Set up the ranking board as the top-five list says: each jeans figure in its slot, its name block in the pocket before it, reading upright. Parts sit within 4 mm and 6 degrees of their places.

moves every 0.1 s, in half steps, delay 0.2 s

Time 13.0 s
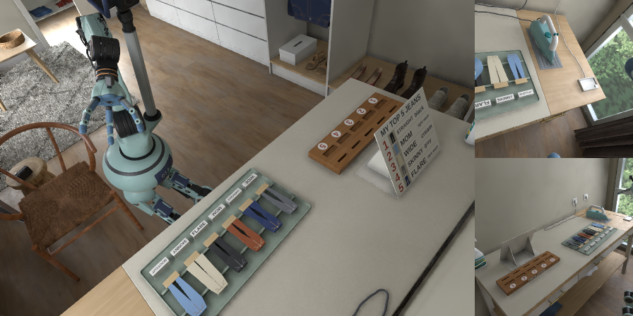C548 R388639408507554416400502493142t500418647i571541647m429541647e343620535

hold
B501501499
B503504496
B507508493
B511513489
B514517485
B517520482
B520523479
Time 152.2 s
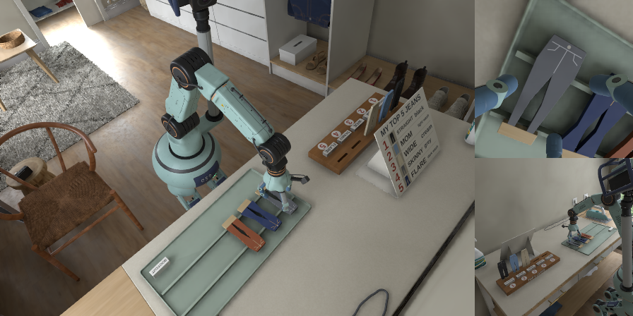C548 R498734408500600500430500429079t500452647i541524647m459524646e443629459

R501538498
R501544498
R499534498
R500522500
R500510500
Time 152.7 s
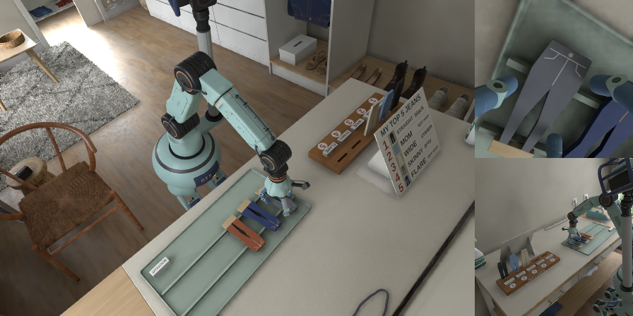C548 R499743407500600500430500429079t500452647i541524647m459524646e445632456

hold
hold
Rt500506500i495497500m505497500
Rt500512500i490494500m510494500
Rt500512500i490494500m510494500
Rt500513500i489494500m510494500
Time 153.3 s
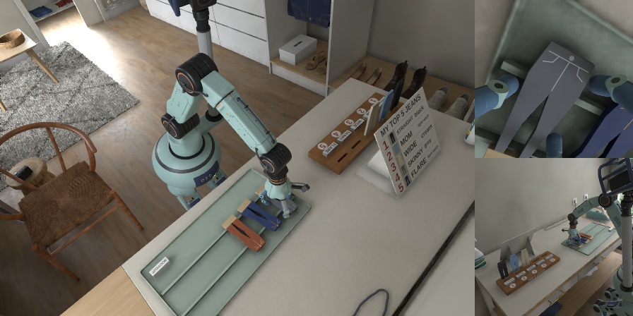C548 R498745407500600500430500429074t500455647i539522647m461523646e446633455

Rt500503499i498498499m501499500
Rt500506498i495494498m503496499
R500500500t500508497i494492497m504494498
R500492500
R500480500t500508498i495492498
R500466500
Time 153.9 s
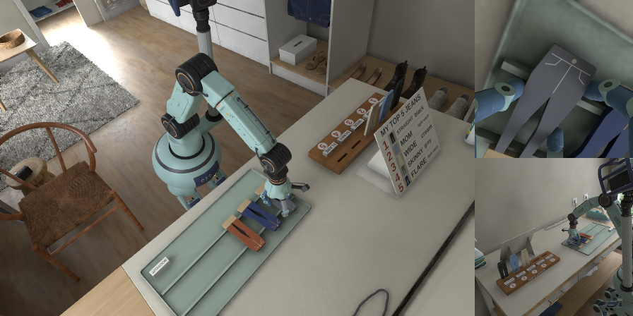C548 R498745407500600500430500429061t500460647i533521647m468520646e446633455

R502458499
R500460500
R500466500i496492498m502496499
R500480500
hold
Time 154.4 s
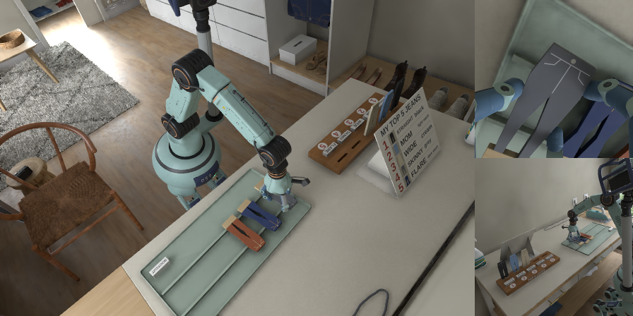C548 R498736407500600500430500429061t500459647i532520646m469519646e443630458

hold
Ri497492498m500496499
R502498499
R505490503497500497500
R510480506495500491500
R519468509491498482500
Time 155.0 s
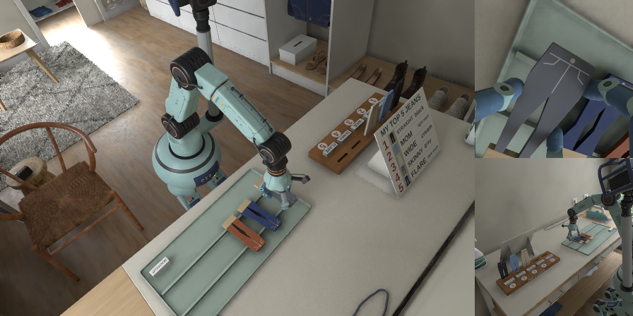C548 R499733407500600500430500429061t500459647i533519646m469519646e443629459

R527464515489496474500
R531466521488498470500i496493499m500495500
R534468524485498467500
R537470527485498467500
R539472529485498467500
